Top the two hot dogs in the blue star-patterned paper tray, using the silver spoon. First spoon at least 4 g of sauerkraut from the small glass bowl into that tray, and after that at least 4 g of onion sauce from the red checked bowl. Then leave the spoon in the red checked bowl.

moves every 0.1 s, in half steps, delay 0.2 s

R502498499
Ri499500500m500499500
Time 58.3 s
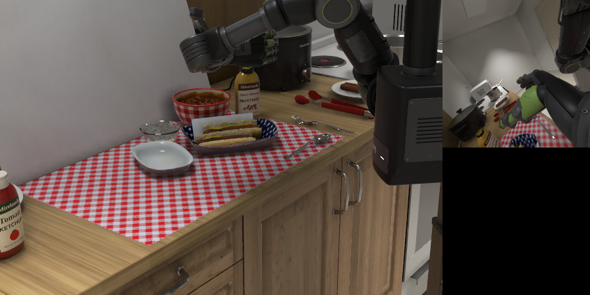C522 R515605676510523597599490492084t516498613i525600610m507602614r489602610l471598591e554572623

Ri497500500m499483499r499492502l500498501
Ri495500500m499459487r498467499l501481506
Ri494500499m500452466r499447480l502457498
Ri495500499m500468462r500455457l503450477
Rm501487470r501478456l503466463
Rm501497486l501488469
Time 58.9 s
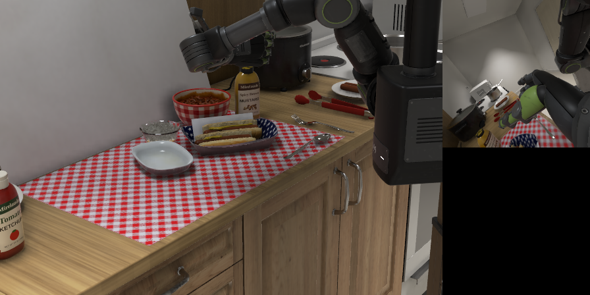C522 R515604677510523597599490492063t516498613i519600609m505556593r487558602l472566595e554572623

Rm500499494r500501490
Rr500500497
Rm500500499l500500498
R500504497
R499514498496498498500
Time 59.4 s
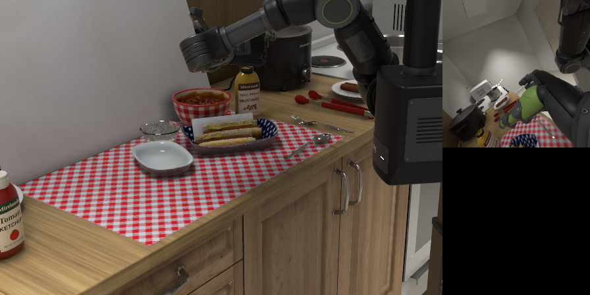C522 R515604677510523597599490492061t516498613i517600609m506550571r488546564l474544559e554572623

R496526498494498495500e491502515
R496538498489498493500e487502523
R495548496485496491500e484504528
R495560496481496489500e480504533
R497570492479494486500e475508540
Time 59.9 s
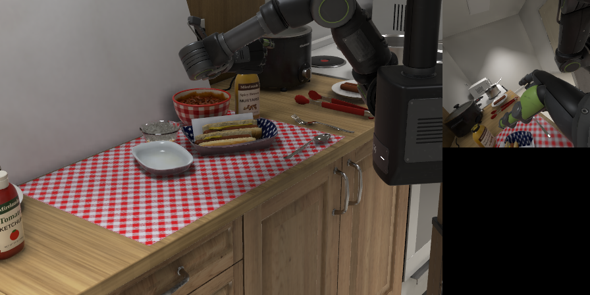C522 R514611676510528595599486494061t516498613i517600609m506550571r488546564l474544558e552573626

R500580490476494486500e473512546
R503586485472494486500e472516552
R508592478467496487500e471520558
R514594472465496487500e471524563
R519594465462498487500e471530568
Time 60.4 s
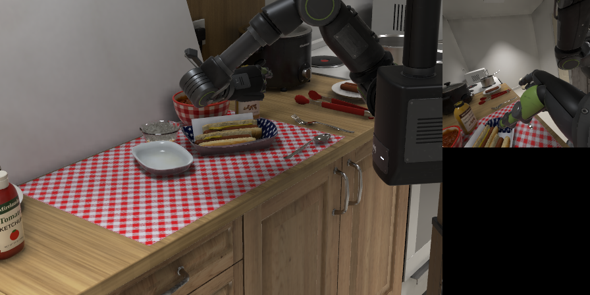C522 R513631674510546588596474503061t516498613i517600609m506550571r488546564l474544558e546575636

R523592457457498487500e474536574
R527584454457500490500e479542577
R531576448454504493500e485546582
R532566447454508496500e491552583
R534554446452512497500e499558587
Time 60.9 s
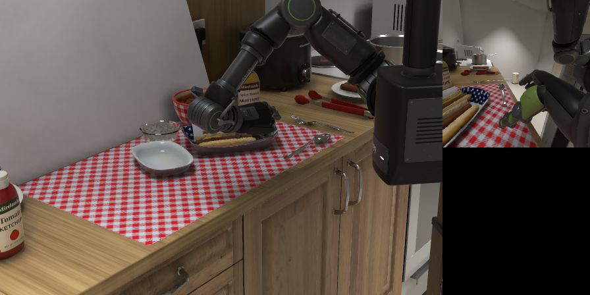C522 R518655664514573567593467516061t516498613i517600609m506550571r488546564l474544558e539584653

R531540448453516501500e507564588
R529530452454522503500e517566588
R525518460455526504500e528566582
R521510468456528506500e540568581
R520502477459532509500e549572576
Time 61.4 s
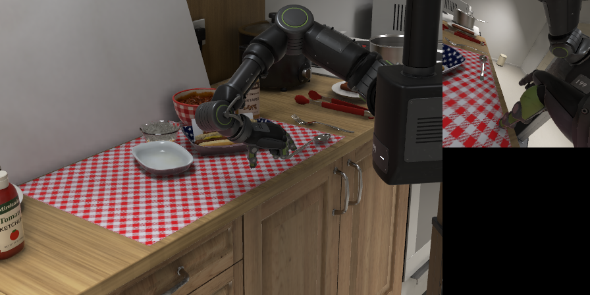C522 R526668650521593531595473515061t516498613i517600609m506550571r488546564l474544558e539598675

R520498490463534508500e559568570
R521496504466536509500e573562565
R522496516471534508500e577554554
R526498523473536508500e588548548
R529498531481536508500e592536540
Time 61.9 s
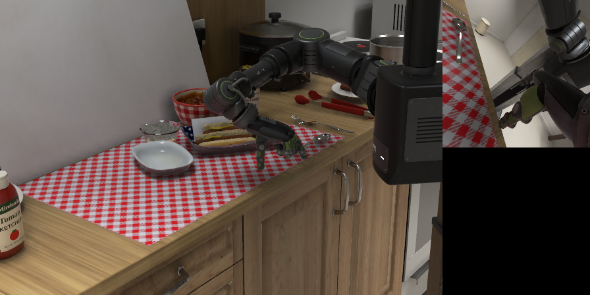C522 R531668646516598492598483495061t516498613i517600609m506550571r488546564l474544558e552615693

R529496538487534510500
R531494544493534511500
R534492547499534511500
R535490549505532509500
R536488550511530507500
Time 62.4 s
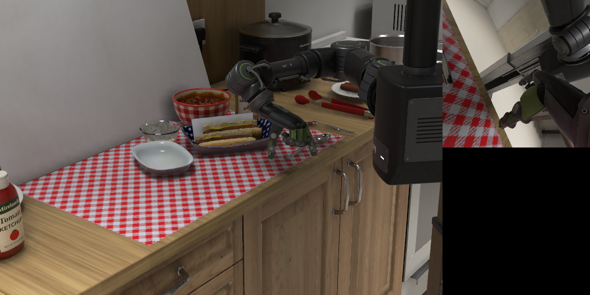C522 R538667656502597476594490466061t516498613i517600609m506550571r488546564l474544558e577625702

R536486550515530506500e584482494
R535484549518528507500
R538482546522524506500
R536480543522522506500
R533480536522518503500
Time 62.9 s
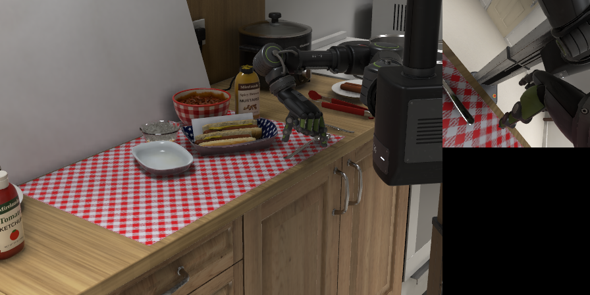C522 R547664669490599488582501442061t516498613i517600609m506550571r488546564l474544558e599626701

R530480532521516501500
R526480528520514500500e548382470
R523482523519512498500e542350463
R520484520520508497500e533378464
R517484515517506499500e521442471
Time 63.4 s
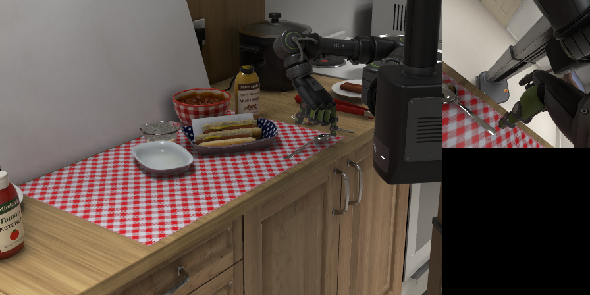C522 R555659678486599506572514432061t516498613i517600609m506550571r488546564l474544558e613623696

R511486511511504501500e517478482
R509494508507504499500e510488490
hold
R502498499
hold
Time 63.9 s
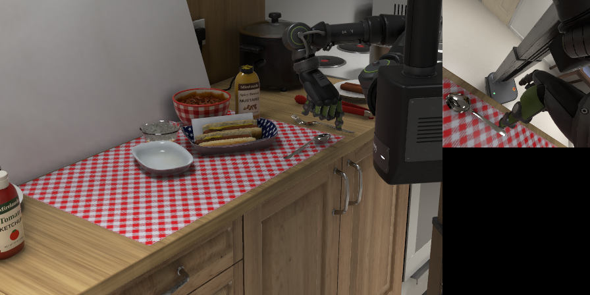C522 R558657682487597518569522431061t516498613i517600609m506550571r488546564l474544558e618605690

hold
hold
hold
hold
R498498494
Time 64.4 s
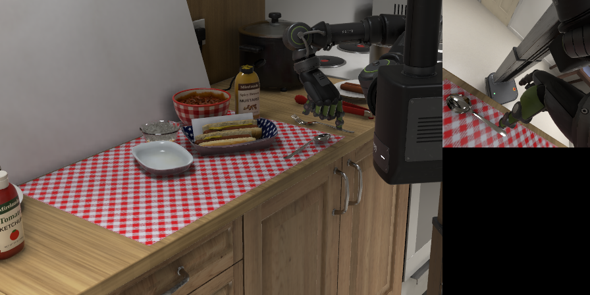C522 R559656683488598518569522431061t516498613i517600609m506550571r488546564l474544558e619605690

hold
hold
hold
hold
hold
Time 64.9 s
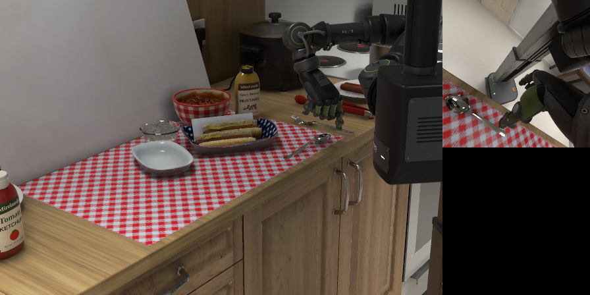C522 R558656682488598518569522430061t516498613i517600609m506550571r488546564l474544558e618605690

hold
hold
hold
hold
hold
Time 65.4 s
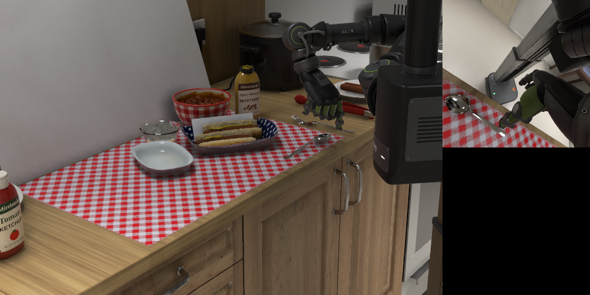C522 R558656682488598518569522431061t516498613i517600609m506550571r488546564l474544558e618605690

hold
hold
hold
hold
hold
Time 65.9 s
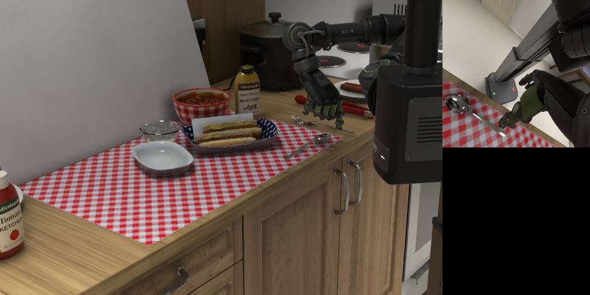C522 R558656682488598518569522431061t516498613i517600609m506550571r488546564l474544558e618605690

hold
hold
hold
hold
hold
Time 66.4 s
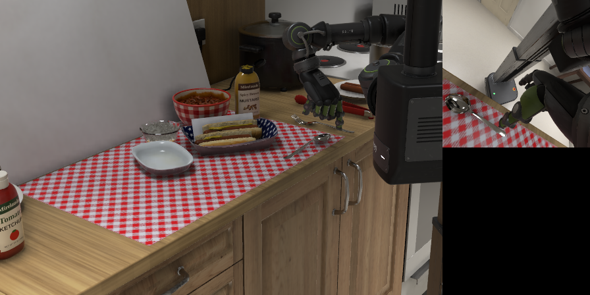C522 R558656682488598518569522431061t516498613i517600609m506550571r488546564l474544558e618605690

hold
hold
hold
hold
hold
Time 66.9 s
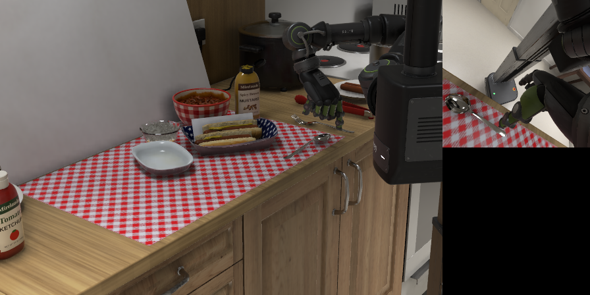C522 R558656682488598518569522431061t516498613i517600609m506550571r488546564l474544558e618605690

hold
hold
hold
hold
hold
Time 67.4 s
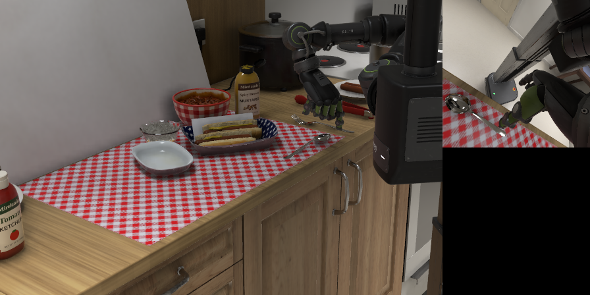C522 R558656682488598518569522431061t516498613i517600609m506550571r488546564l474544558e618605690

hold
hold
hold
hold
hold
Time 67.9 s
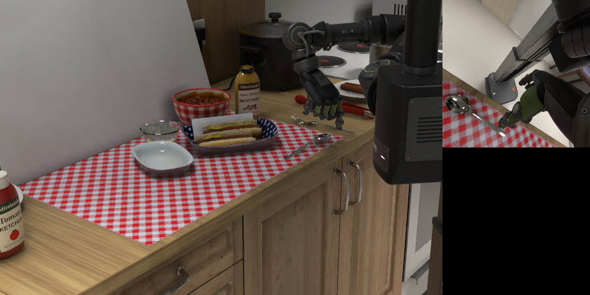C522 R558656682488598518569522431061t516498613i517600609m506550571r488546564l474544558e618605690

hold
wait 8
R496500501i499499501
R485510509498500497500t500506500i499490498
R475520520492498493500t500510498i502482489
R468528524489498493500t500512494i502484488
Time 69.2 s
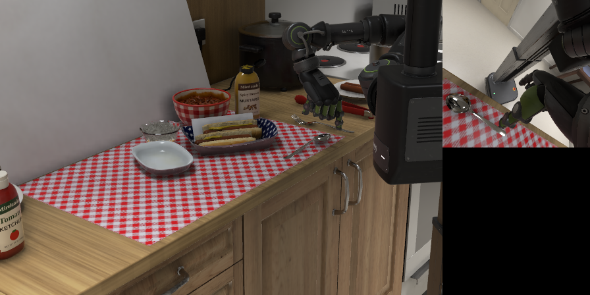C522 R558657682488598518569522431060t516498613i517600609m506550571r488546564l474544558e618605690

R468528527489498493500t501512488i502490490
R468528524489500493500t502512486i500498497
R470530523491500495500t502510489i501497499
R472532522492498493500t501508495i500498500
R473534521494498495500t500503501i501493499m500500499r500500499
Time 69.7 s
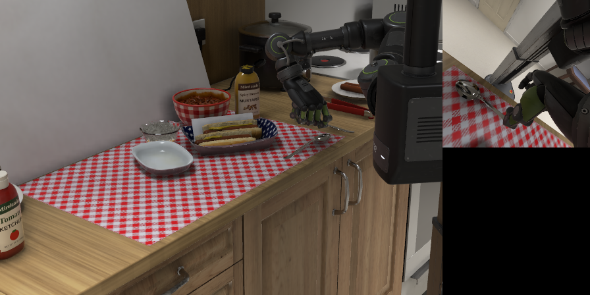C522 R551664689494599508570510430032t518517601i519580598m506550571r488546564l474544558e608607696

R476538518494498495500t500502499i500498500m500500499
R481540515492500496500t500504498i500496500
R489538509495500496500t501514494i501490497m500500498r500500498l501500498
R497536502t500500499i500499500m500500501r501500500l501500500
R499532498500498500500t500498501i500504501r500500501
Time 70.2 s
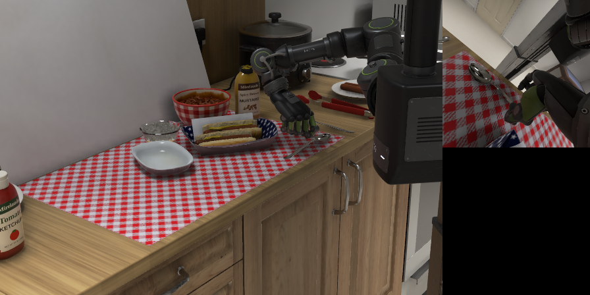C522 R545674694499600501571501430022t518524597i520574597m506550570r488546563l474544558e598612701

R500530497i499507502l500500501
R499524498500500500500
R499518498t500499500
R499514498
R500514497e497496500
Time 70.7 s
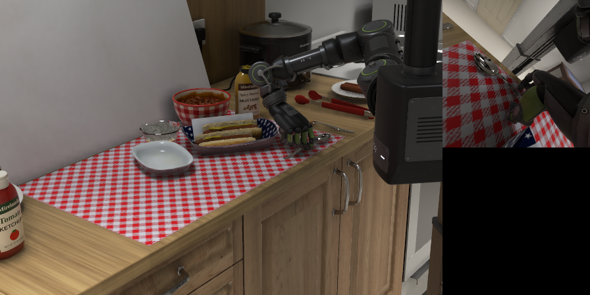C522 R545682694500600500572500430022t518525598i520576598m506550571r488546564l474544558e595613701

R500508497e494494499
hold
hold
hold
hold
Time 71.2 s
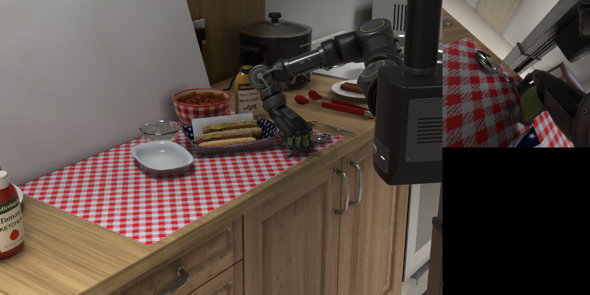C522 R545683694500600500572500430022t519524597i520576597m506550571r488546564l474544558e594613701

R499502498
R499500498t500502501i500498501
Rt500505500i500496500
R500500497
Ri501495500
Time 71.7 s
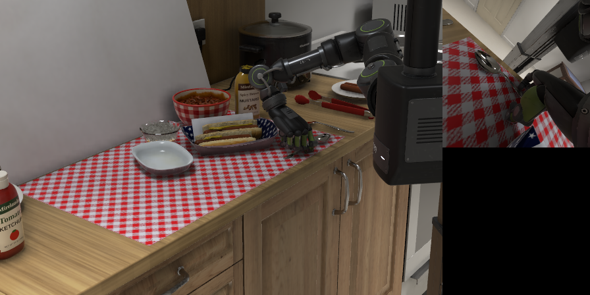C522 R544683694500600500572500430021t519525597i520575597m506550571r488546564l474544558e594613701

Ri501495500
Rt500502500
Ri500495500
Rt500503500i500495499
Rt500504500i500495499
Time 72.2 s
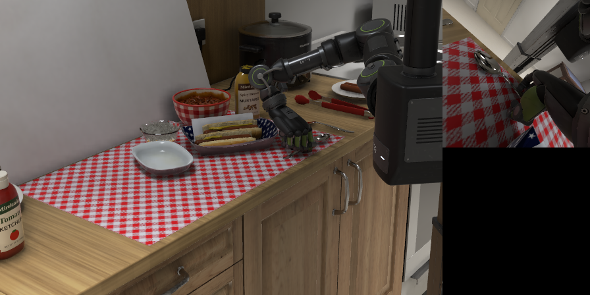C522 R545683694500600500572500430014t518529597i521569597m506550571r488546564l474544558e594613701

Rt500504500i501495499
Rt500504500i501496499
Rt500504500i501496499
Rt500504500i500496499
Ri500496499
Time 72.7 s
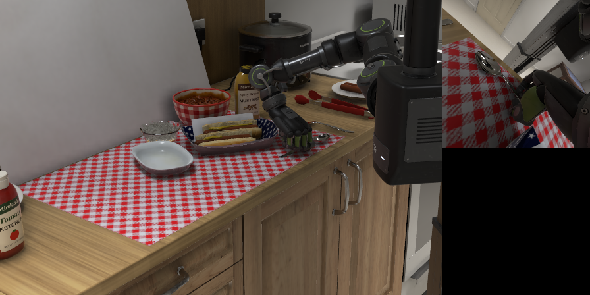C522 R545683694500600500572500430006t518533597i522562596m506550571r488546564l474544558e594613701

Rt500503500i500496499
Rt501500500i500499500
Rt501503499i501497499m500500498r500500498l500500499
Rt501504498i501497498m500499497l500500498
R500500500r500500498
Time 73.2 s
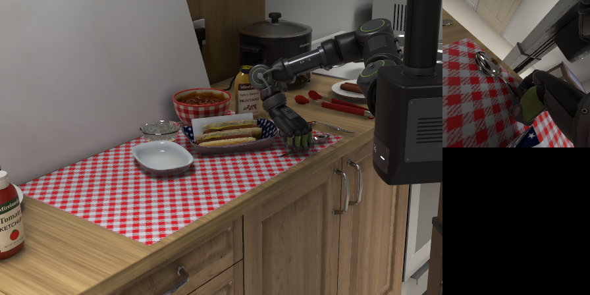C522 R545683694500600501572500430003t519535597i522558596m506550571r488546564l474544558e594613701

R500494500i500497498m500500497r500500498l501500498
R500486497i500497499m500500497r500500498l501500498
R500480497t500504498r500500498
R500478497m500500497r500500498l500500498
R499476498
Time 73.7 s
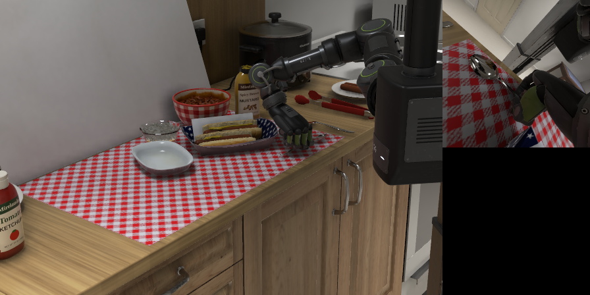C522 R545682694500600500572500430001t519536597i522557595m506550566r488546561l475544555e594613701

R499478498m500500498r500500498
R499484498
hold
Rm500501499r500501498l500501499
hold
